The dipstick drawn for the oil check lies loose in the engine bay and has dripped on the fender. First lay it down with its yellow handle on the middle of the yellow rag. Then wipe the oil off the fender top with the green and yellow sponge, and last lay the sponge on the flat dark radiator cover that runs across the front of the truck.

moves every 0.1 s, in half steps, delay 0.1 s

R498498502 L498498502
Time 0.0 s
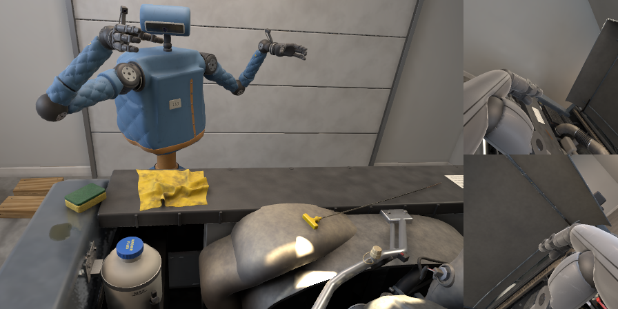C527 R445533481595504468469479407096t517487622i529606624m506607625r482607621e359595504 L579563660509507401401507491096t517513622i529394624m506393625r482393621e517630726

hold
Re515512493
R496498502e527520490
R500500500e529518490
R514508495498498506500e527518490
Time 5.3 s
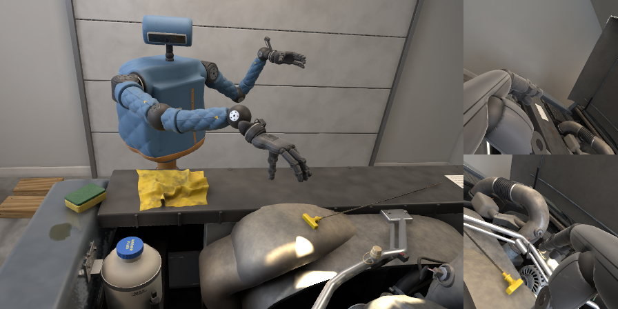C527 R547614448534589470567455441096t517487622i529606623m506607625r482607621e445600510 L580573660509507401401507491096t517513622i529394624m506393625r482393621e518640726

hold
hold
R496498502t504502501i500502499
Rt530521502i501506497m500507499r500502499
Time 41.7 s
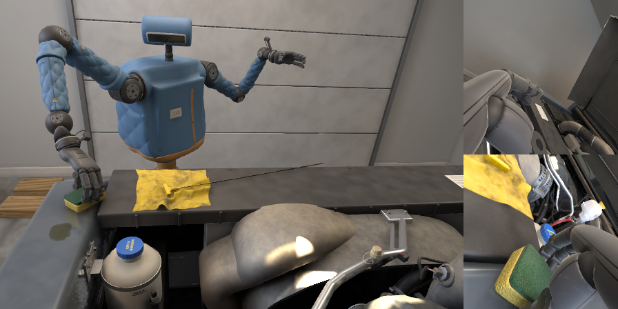C527 R404638445498595470585486449056t517508624i527581625m506581625r484581621e360546524 L579573660509508401401507491096t517513622i529394624m506393625r482393621e518640726

hold
hold
Rt500503500r500496500
Rt500509499i500495499m500497499r501494500
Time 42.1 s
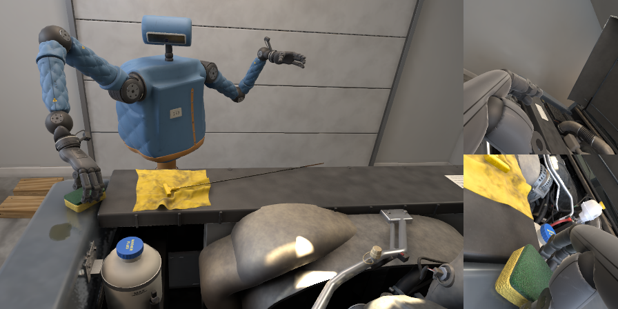C527 R404638445497595470585486449055t517509624i527581625m506581625r484581621e360546524 L579573660509508401401507491096t517513622i529394624m506393625r482393621e518640726

Rt500515499i499491499m500495499
Rt501517498i499490499m500494499
Rt501516498i499490499m500493499r500495500
Rt501512498i499493499r501494500
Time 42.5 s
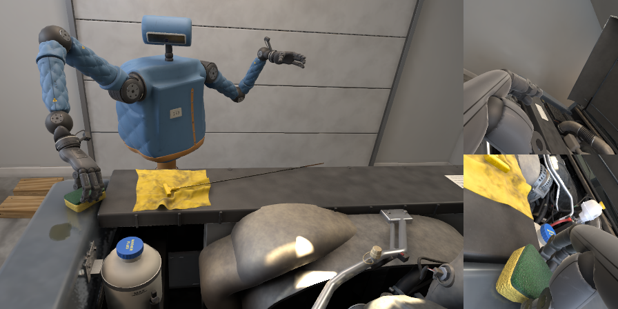C527 R404638445497595470585486449046t517515624i526577624m506578624r485576621e360546524 L579573660509508401401507491096t517513622i529394624m506393625r482393621e518640726

Rt500507500m500495500r501494500
Rt500505500i500496500r501494500
Rt500503500i500497500
Rt500504500
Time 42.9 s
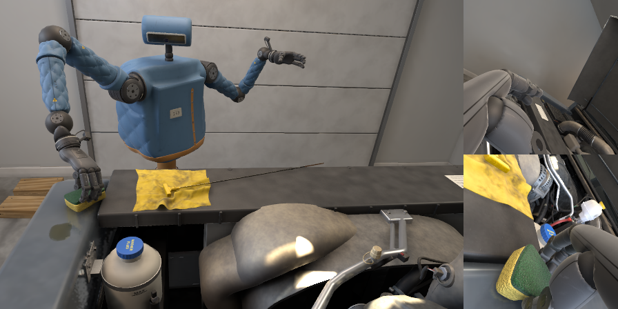C527 R404638445498595470585486449042t517516624i526574624m506574624r485572622e360546524 L579573660509508401401507491096t517513622i529394624m506393625r482393621e518640726

Rt500503500
R496494498500504500500i500498500r500497499
R495484492500514500500t500504500
R493480485500526500500
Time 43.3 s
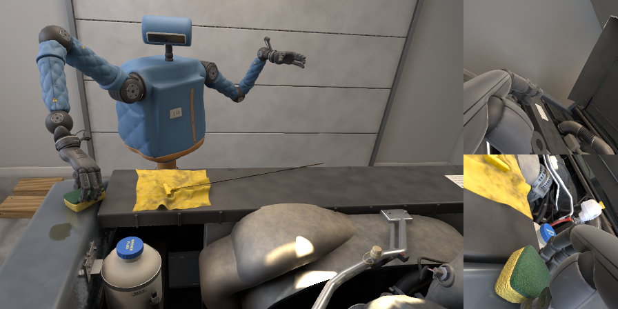C527 R404638445497595470584486448045t517513624i526575625m506574625r485570622e361546524 L579573660509508401401507491096t517513622i529394624m506393625r482393621e518640726

R491484479500538500500
R490490471500548500500t500505500m500499500
R488496465500556500500
R484504463498558500500i500498500
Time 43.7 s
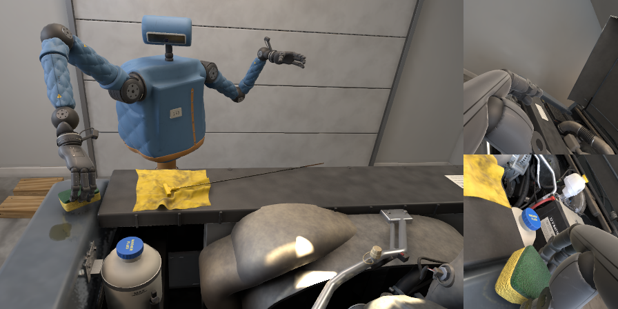C527 R402635440489595472567486427046t517512624i526575625m506574625r485570621e362545524 L579573660509508401401507491096t517513622i529394624m506393625r482393621e518640726

R484510463498554500500
R487512459500542500500
R493514453500526500500
R502510446498512500500
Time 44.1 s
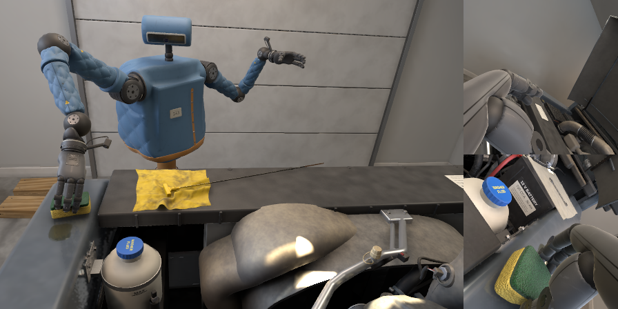C527 R399637432479595479534487407047t517511624i526576625m506574625r485570621e362552518 L579573660509508401401507491096t517513622i529394624m506393625r482393621e518640726

R504504444
R506502442e534524468
R506500440
R508500440
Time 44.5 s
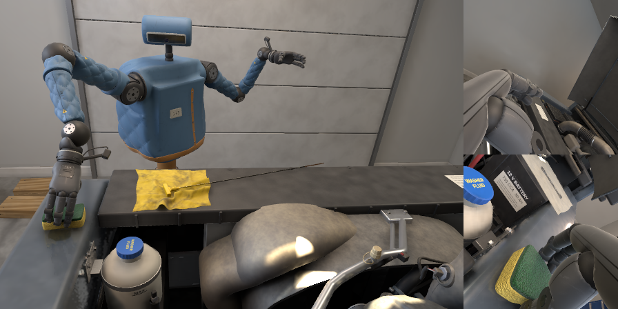C527 R400639419478595480528486405047t517511624i526576625m506574625r485570621e368557510 L579573660509508401401507491096t517513622i529394624m506393625r482393621e518640726

R506500440
R506498440
R506498440
R505500454498500500500
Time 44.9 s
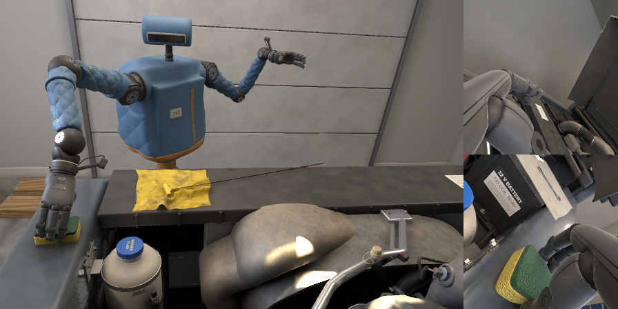C527 R402639406478595480528487405047t517511624i526576625m506574625r485570621e374566503 L579573660509508401401507491096t517513622i529394624m506393625r482393621e518640726

R499500484
R497498516
R493498544
R490498559
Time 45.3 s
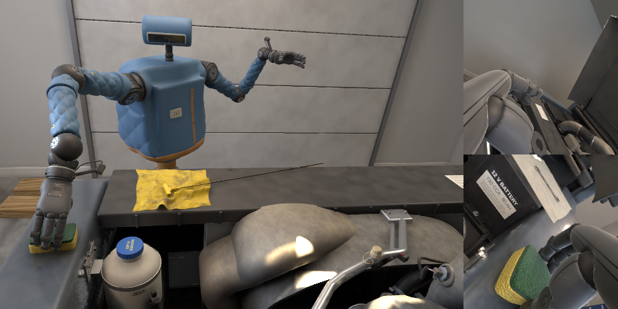C527 R402639401478595479528486405047t517511624i526576625m506574625r485570621e376570501 L579573660509508401401507491096t517513622i529394624m506393625r482393621e518640726

R488498565e480450529
R488500565
R490500563
R490500563
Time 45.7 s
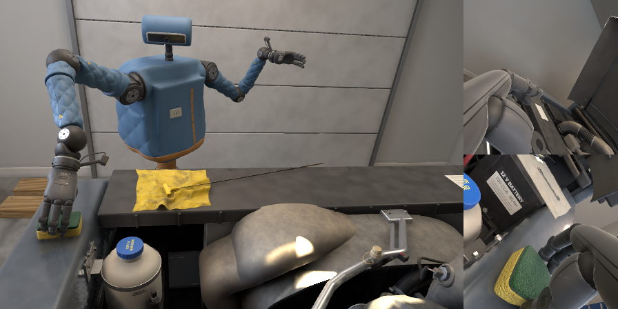C527 R400639414478595479528485405047t517512624i526576625m506575625r485570621e371559508 L579573660509508401401507491096t517513622i529394624m506393625r482393621e518640726

R488500563
R490500551
R494500528
R500500496
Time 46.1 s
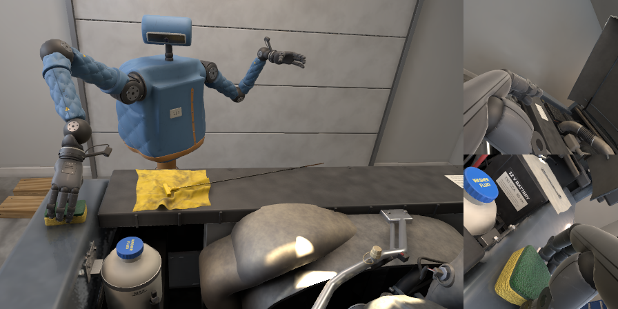C527 R399639426478595478528485405047t517512624i526576625m506575625r485570621e364554514 L579573660509508401401507491096t517513622i529394624m506393625r482393621e518640726

R504500466
R506500446e538518471
R506500440
R508498440500500500500
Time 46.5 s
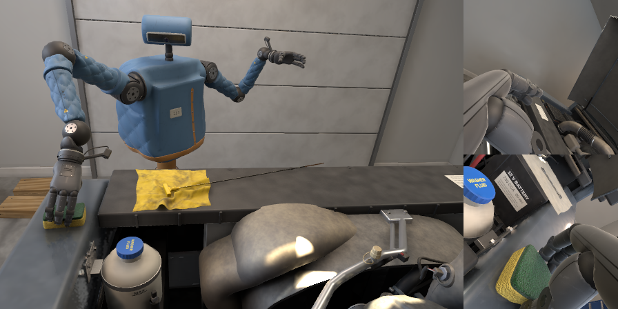C527 R400639419478595479528486405047t517511624i526576625m506574625r485570621e371557509 L579573660509508401401507491096t517513622i529394624m506393625r482393621e518640726

R506498440
R506498438
R508498440
R506498444
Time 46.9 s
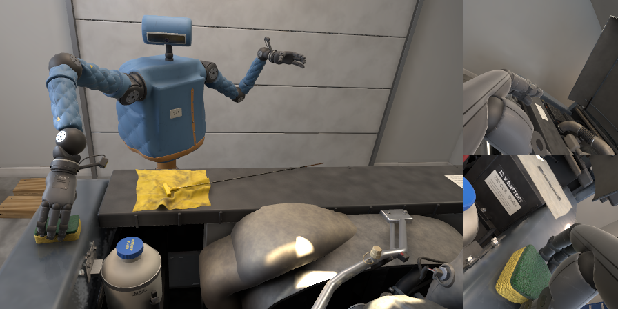C527 R402639405478595480528487405047t517511624i526576625m506574625r485570621e376567502 L579573660509508401401507491096t517513622i529394624m506393625r482393621e518640726

R505498454
R502500468
hold
R498498498
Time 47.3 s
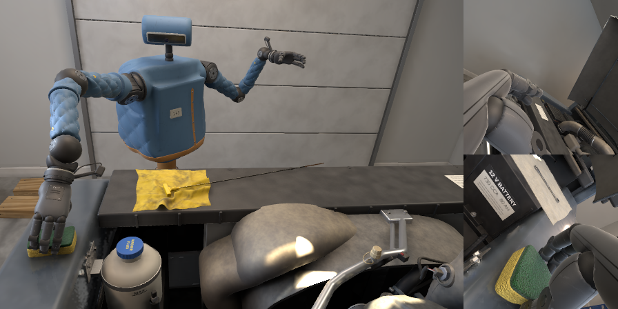C527 R403639397478595480528487405047t517511624i526576625m506574625r485570621e380574499 L579573660509508401401507491096t517513622i529394624m506393625r482393621e518640726

hold
hold
R513484513496494498500
R530468524494486496500
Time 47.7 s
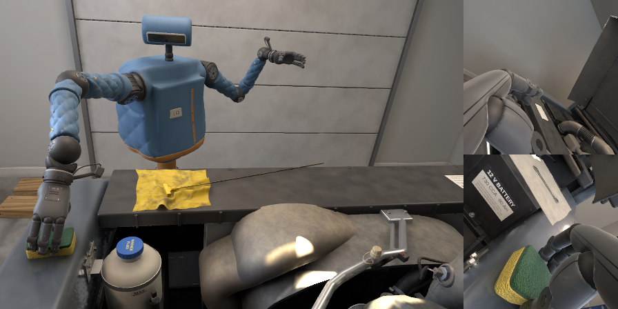C527 R403639396478595480528486405047t517511624i526576625m506574625r485570621e380574499 L579573660509508401401507491096t517513622i529394624m506393625r482393621e518640726

R550448535492480493500
R563440546491476491500e476454524
R575444553491476491500e488450525
R580456558493478491500e501454522
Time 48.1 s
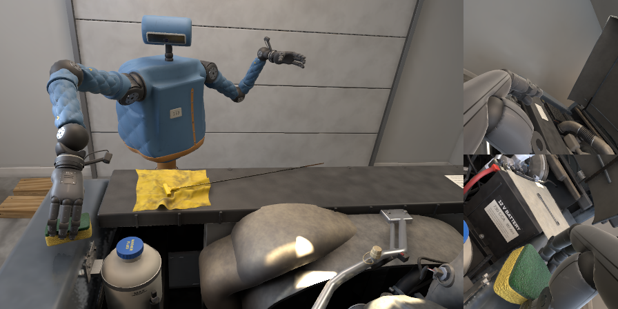C527 R414630403486595471540479411047t517511624i526576625m506574625r485570621e375566503 L579573660509508401401507491096t517513622i529394624m506393625r482393621e518640726

R586470558494482494500
R588482560496486496500
R588486560496486496500
R588488560496486494500
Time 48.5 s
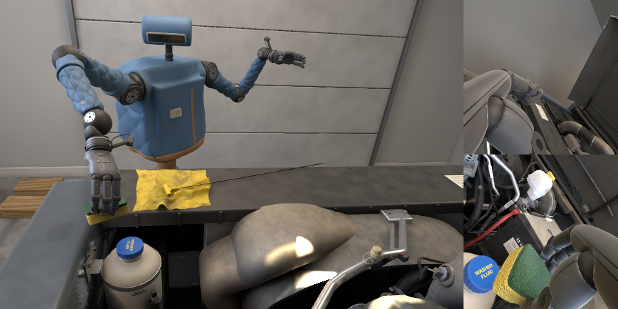C527 R436623417495594465552472419047t517511624i526576625m506574625r485570621e378555508 L579573660509508401401507491096t517513622i529394624m506393625r482393621e518640726

R588490560496486496500
R588494558498486498500
R590496558500486498500e542488497
R590498560500486500500e550486499
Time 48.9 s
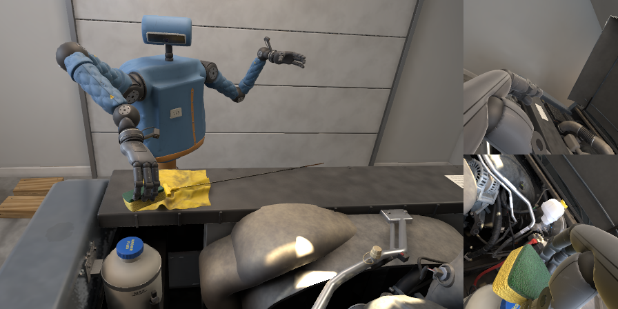C527 R456621429501593463560469426047t517511624i526576625m506574625r485570621e383554508 L579573660509508401401507491096t517513622i529394624m506393625r482393621e518640726

R590500560500484502500e554490500
R590504558502484504500e549506491
R590504558502484504500e543522483
R588508556502484506500e544530479
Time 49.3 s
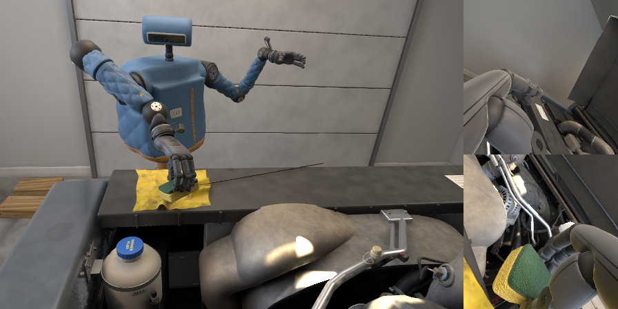C527 R474622441503593463568471432047t517511624i526576625m506574625r485570621e391553507 L579573660509508401401507491096t517513622i529394624m506393625r482393621e518640726

R586510556504484506500e551528483
R588508556504484506500e563522490
R590510558503482508500e569522495
R588510556503482508500e570526497
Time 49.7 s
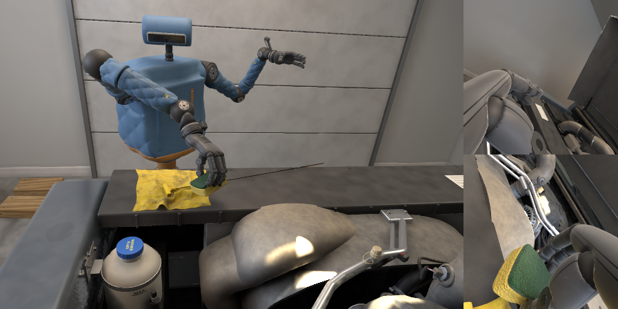C527 R494624453502594465577476441047t517511624i526576625m506574625r485570621e403559504 L579573660509508401401507491096t517513622i529394624m506393625r482393621e518641726

R585516554504484506500e574524503
R581524552504484506500e574528505
R561538542504484506500e558536500
R538550527504488504500e542540497
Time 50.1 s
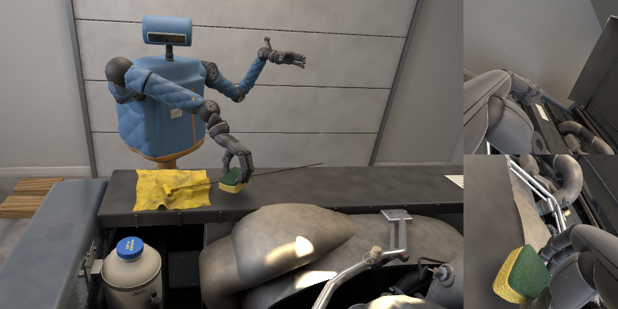C527 R514628465500595468585483450047t517511624i526576625m506574625r485570621e418564504 L580573660509508401401507491096t517513622i529394624m506393625r482393621e518640726

R517544511502492502500
R504532504
R498516502
hold
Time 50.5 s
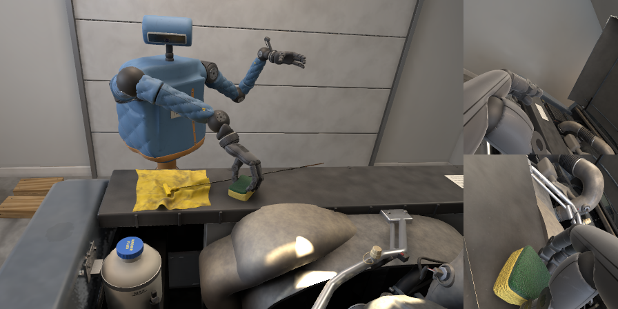C527 R520638469500595470589486456047t517511624i526576625m506575625r485570621e424570504 L580573660509508401401507491096t517513622i529394624m506393625r482393621e518641726

hold
hold
Rt500504500i500499500m500501500r500501500
Rt500498500i501507500m500508500r499510501
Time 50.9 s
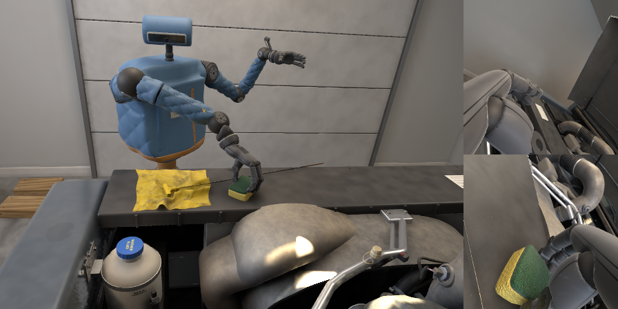C527 R520639469500595470589486456047t517511624i526576625m506575625r485570621e425570504 L580573660509508401401507491096t517513622i529394624m506393625r482393621e518641726

R496500500t500491500i501515500m500516500r499516501
Rt500490500i502516500m500516500r499516500
Rt500491499i501512499m500513499r498517498
Rt501493499m500506499
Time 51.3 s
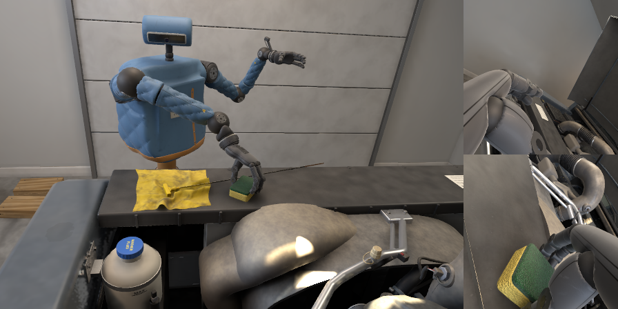C527 R520639469500595470589486456067t516505624i527589625m506588625r484584622e425570504 L580573660509507401401507491096t517513622i529394624m506393625r482393621e518641726

Rt501494499i500501500m500502500r499506499
Rr500501500
R496492500r500499501
R496478500
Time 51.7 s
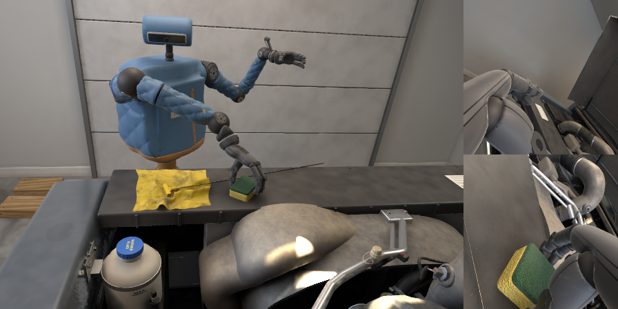C527 R520639469500595470589486456080t517498623i528593625m506594625r483595621e425570504 L580573660509508401401507491096t517513622i529394624m506393625r482393621e518641726

R496460502t500502500
R494444506498500496500r500499500
R487436511497500492500t500503501
R479436517495498486500
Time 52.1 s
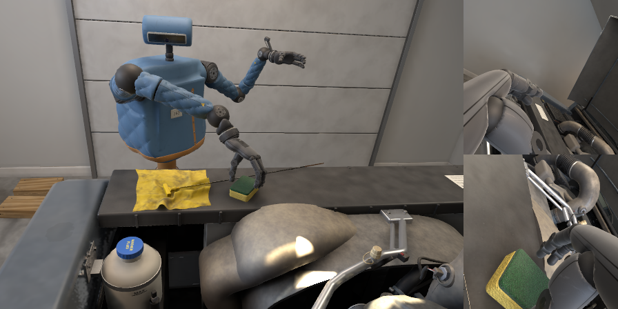C527 R520631469501595469588485456079t517498623i528593625m506594625r483594621e423567504 L580573660509508401401507491096t517513622i529394624m506393625r482393621e518641726

R470436522495498480500t500501500e442482492
R466436528494500478500e437490490
R470444526493500480500
R479458521495500484500
